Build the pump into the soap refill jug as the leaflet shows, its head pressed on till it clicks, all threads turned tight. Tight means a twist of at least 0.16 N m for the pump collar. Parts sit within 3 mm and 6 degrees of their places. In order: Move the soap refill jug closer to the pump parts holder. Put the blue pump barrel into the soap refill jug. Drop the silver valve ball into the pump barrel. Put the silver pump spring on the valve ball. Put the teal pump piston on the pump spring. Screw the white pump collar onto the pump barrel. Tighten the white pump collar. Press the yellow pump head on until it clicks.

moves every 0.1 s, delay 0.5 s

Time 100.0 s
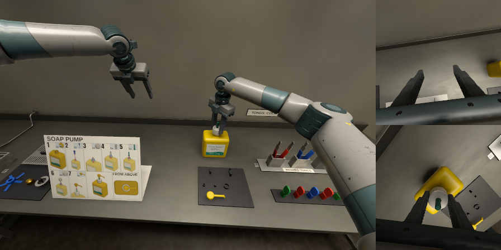C539 R539622393500600500550500413046e596560330 L446576403503591542600500494075e382510316

R500499498500559500500
R500499498500565500500
R500499499500567500500
R500499499500567500500
R500499499500558500500
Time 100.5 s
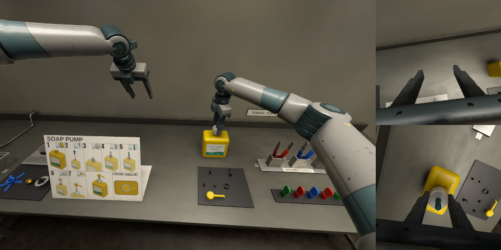C539 R539622393500600500511500401046e596560330 L446576403503591542600500494075e382510316

R500499499500543500500
R500499499500531500500
R500499499501525500500
R500499499501523500500
R500499499500522500500
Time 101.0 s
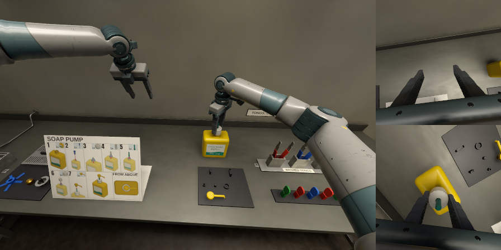C539 R539623393500600500424500435046e596563330 L446577403503591542600500494075e382510316

R500499499500531500500
R500499499500546500500
R500499499500559500500
R500499499501565500500
R500499499501557500500
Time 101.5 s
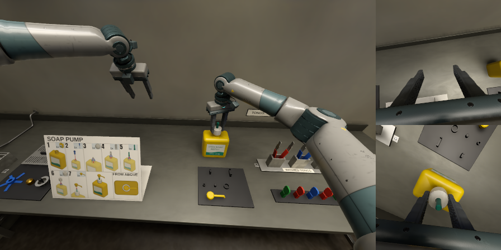C539 R539623393500600500403500475046e595565330 L446576403503591542600500494075e382510316

R500499499501543500500
R501499499500531500500
R501499499500525500500
R501499499500523500500
R501499499500522500500
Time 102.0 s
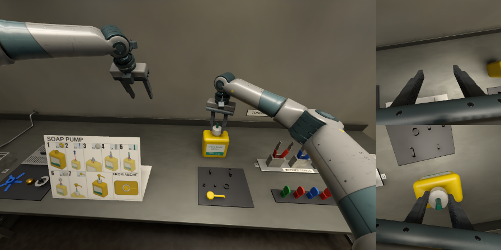C539 R539623393500600499413501549046e595566330 L446577403503591542600500494075e382510316

R501499499500532500500
R501499499500546500500
R501499499500559500500
R501499499500564500500
R501499498500553500500
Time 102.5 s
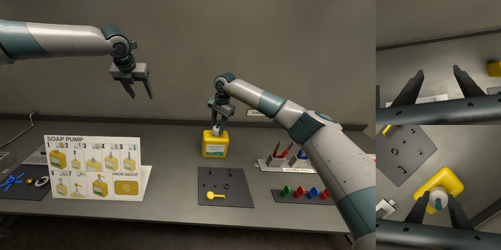C539 R539623393500600500444500583046e595568330 L446577403503591542600500494075e382510316

R501499498500531500500
hold
hold
R501499498500501500500
hold
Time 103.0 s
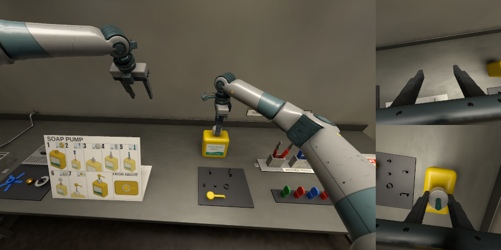C539 R539623393500600500515500599046e594570330 L446577403503591542600500494075e382510316

hold
R501499498500500500512
hold
hold
R500499499
R500499499500495500500
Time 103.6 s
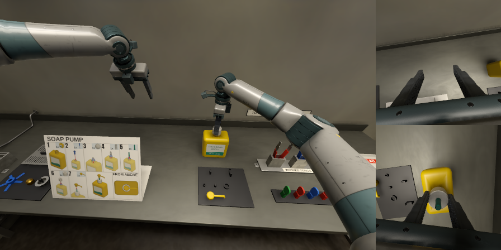C539 R539623393500600500533500594046e594570330 L446577403503591542600500494075e382510316

R500499499500475500500
R500499499500454500500
R501499499500440500500
R501499499500435500500
R501499499500433500500
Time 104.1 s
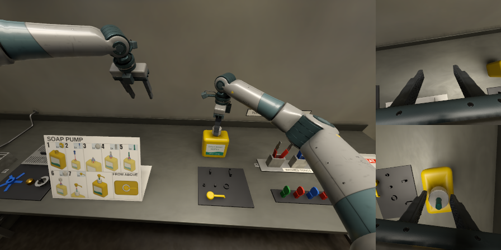C539 R539623393500600500533500594058e594571330 L446576403503591542600500494075e382510316

R500499498500432500500
R500499498500433501500
R500499499500433501500
R501499499500433501500
R501499499500433500500
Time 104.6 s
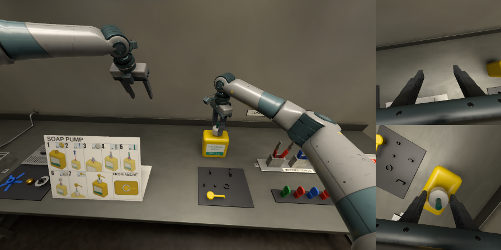C539 R539623393500600499461501592058e594568330 L446577403503591542600500494075e382510316

R501499499501433500500
R500498499501432500500
R500498498500432500500
R500499498500433500500
R500499499500433500500
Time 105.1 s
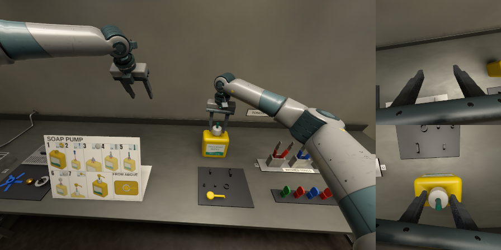C539 R539623393500600499401500515058e595565330 L446577403503591542600500494075e382510316

R500499499500433500500
R501499499500433500500
R501499499500433500500
R501499498499433500500
R500499498499432500500
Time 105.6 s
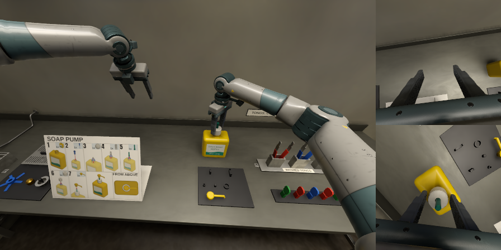C539 R539623393501600500435501424058e596563330 L446577403503591542600500494075e382510316

R500499499500432500500
R500499499500433500500
R501499499500433500500
R501499499500433500500
R501499499500433500500
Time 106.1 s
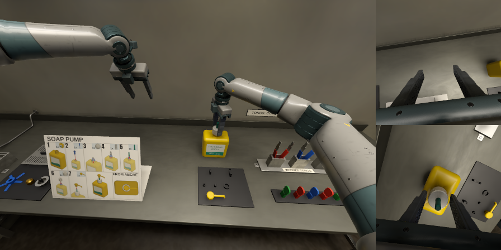C539 R539623393500600500531500405058e596561330 L446577403503591542600500494075e382510316

R500499498500438500500
R500499498500457500500
hold
hold
hold
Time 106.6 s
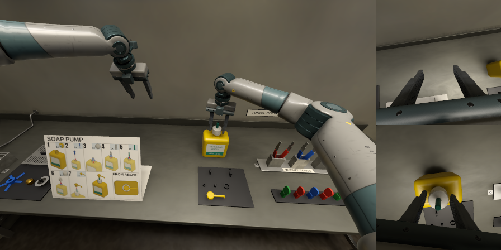C539 R539623393500600500597500476058e597559330 L446577403503591542600500494075e382510316

hold
R501499499500500500481
hold
hold
hold
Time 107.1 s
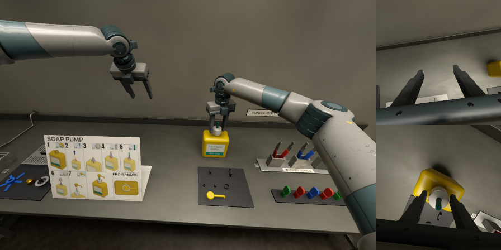C539 R539623393500600500597500524058e597559330 L446577403503591542600500494075e382510316

R500499499500505500500
R500499499500525500500
R500499499500546500500
R500499499500560500500
R501499499500562500500
R501499499500551500500
R501499499500537500500
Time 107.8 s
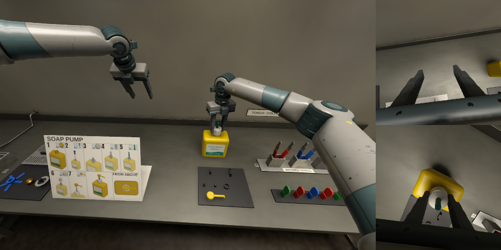C539 R539623393500600500597500523046e597559330 L446577403503591542600500494075e382510316

R501499499500527500500
R501499499500523500500
R501499499500522500500
R501499499500526500500
R501499499500539500500e496506501
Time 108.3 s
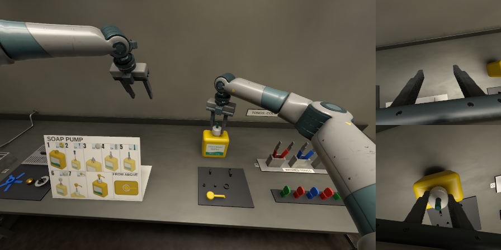C539 R539623393500600500586500448046e597560330 L446577403503591542600500494075e382510316

R501499498500553500500
R501499498500562500500
R501499498500566500500
R501499498500567500500
R501499498500567500500
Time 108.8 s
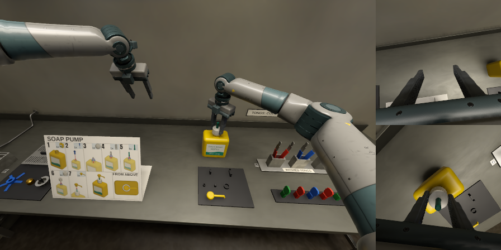C539 R539623393500600500559500420046e597560330 L446577403503591542600500494075e382510316

R501499498500567500500
R501499498500567500500
R500499498500568500500
R500499498500568500500
R500499498500568500500
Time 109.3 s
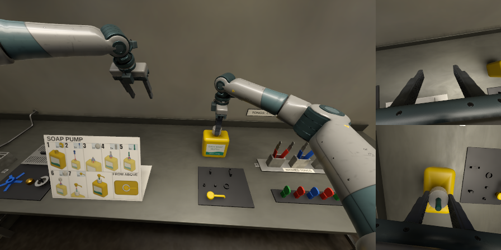C539 R539623393500600500475500403046e596562330 L446576403503591542600500494075e382510316

R500499498500564500500
R500499498500550500500
R500499498500536500500
R500499498500527500500
R500499498499524500500
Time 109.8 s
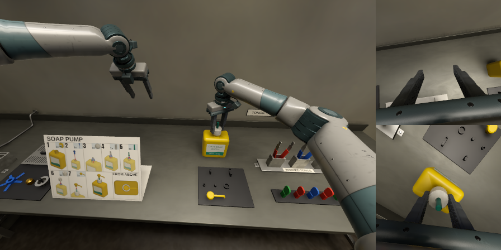C539 R539623393500600500404500471046e596564330 L446576403503591542600500494075e382510316

R500499499500523500500
R500499499500525500500
R500499499500538500500
R500499499500553500500
R500499499500563500500e494511500
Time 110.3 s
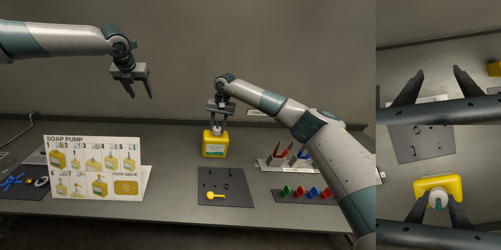C539 R539623393500600500409500541046e595566330 L446576403503591542600500494075e382510316

R500499499500563500500
R500499499500550500500
R500499499500536500500
R500499499500527500500
R500499499500524500500
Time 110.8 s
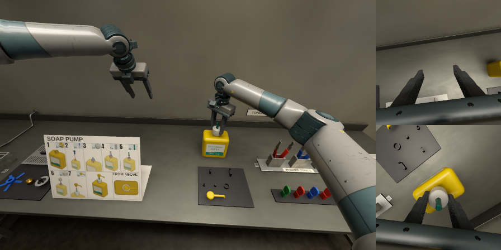C539 R539623393500600500440500580046e595567330 L446576403503591542600500494075e382510316

R500499499500523500500
R500499499500521500500
R500499499500514500500
hold
hold
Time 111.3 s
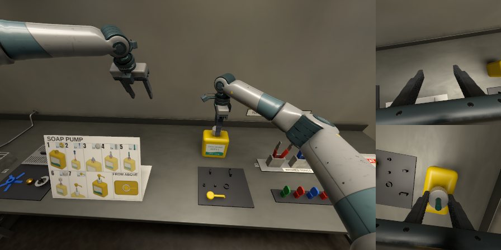C539 R539624393500600500507500600046e594570330 L446576403503591542600500494075e382510316

hold
R500499499500500500512
hold
hold
R501499499500486500500
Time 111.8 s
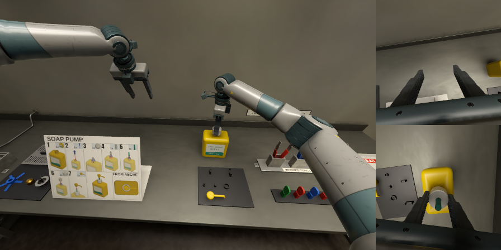C539 R539624393500600500533500594046e594571330 L446576403503591542600500494075e382510316

R501499498500464500500
R501498498500445500500
R501498499500436501500
R501499499500434501500
R501500499500433501500
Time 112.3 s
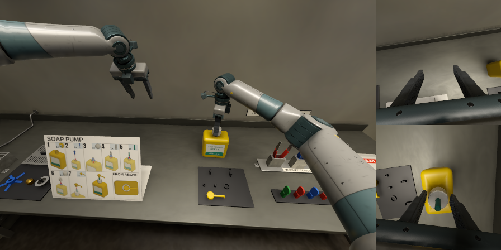C539 R539624393500600500533500594058e594571330 L446577403503591542600500494075e382510316

R501499498500433500500
R500498499501432500500
R500499499501433500500
R501499499500433500500
R501499498500433500500
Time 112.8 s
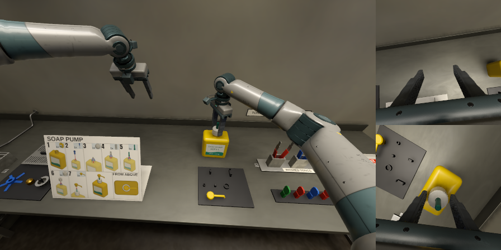C539 R539623393500600499461501592058e594568330 L446576403503591542600500494075e382510316

R500499499500432500500
R500499499500432501500
R500499499500433500500
R501499498500433500500
R500499498500433500500
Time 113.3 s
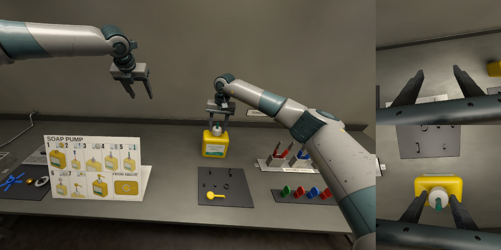C539 R539624393501600500401501515058e595566330 L446576403503591542600500494075e382510316

R500499499500433500500
R500499499500433500500
R501498499500447500500
R501499498500468500500
hold
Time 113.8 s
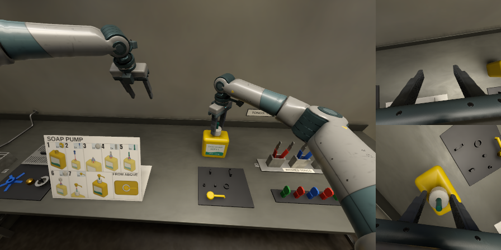C539 R539624393501600500435501424058e596563330 L446576403503591542600500494075e382510316

hold
hold
hold
R500499499500501500478
hold
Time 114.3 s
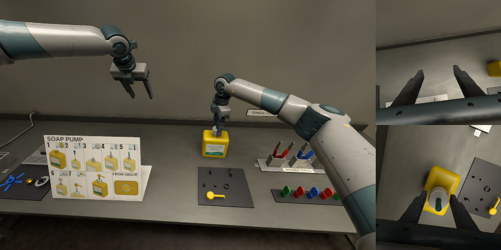C539 R539623393500600501516501401058e596561330 L446576403503591542600500494075e382510316

R500499499500500500500
R500500499
R501503499
R501506499
R501508499
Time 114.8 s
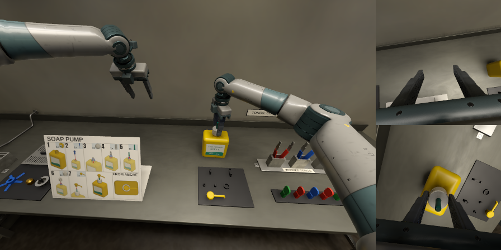C539 R539624393500600500518500402046e596561330 L446576403503591542600500494075e382510316

hold
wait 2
R500507499500504500500
R501507499500517500500
R501507499500532500500
R501507499500542500500
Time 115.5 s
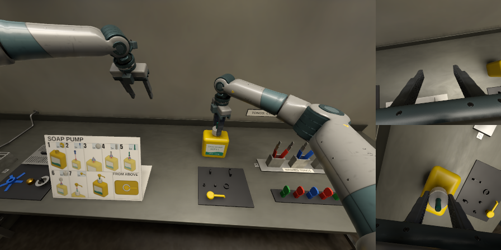C539 R539624394500600501518501402046e596562331 L446576403503591542600500494075e382510317

R501507499500547500500
R501506499500548500500
R501506499500548500500
R501506499500547500500
R501506499500547500500
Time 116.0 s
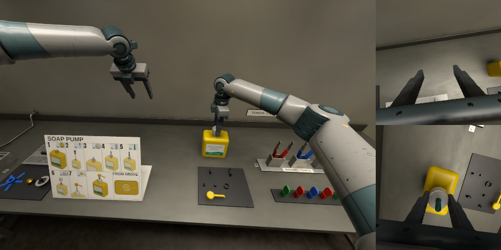C539 R539624394500600500495500400046e596562331 L446576403503591542600500494075e382510317

R501506499500548500500
R501507499500548500500
R501507499500548500500
R501506499500548500500
R501506499500548500500
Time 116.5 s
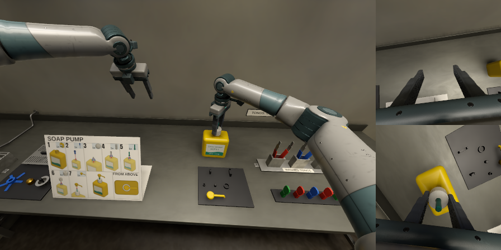C539 R539624394500600500432500427046e596563331 L446576403503591542600500494075e382510317

R501507499500546500500
R501507499500543500500
R501506499500541500500
R501506499500540500500
R501507499500539500500
